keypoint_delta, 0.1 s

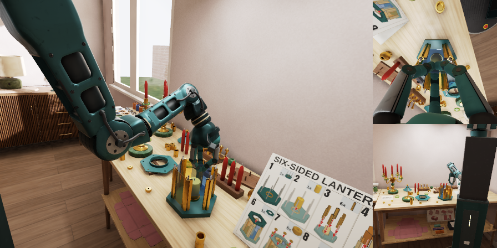R 83 343 566, 4 100 2, -93 3 38, 0, tips 0 -6 151, 6 3 152, -9 5 152. Base. Camera 544, 3 33 95, 100 -9 0

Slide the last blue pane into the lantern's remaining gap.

R500533500518499493483500508t500519488i476485480m526485481 B500500500
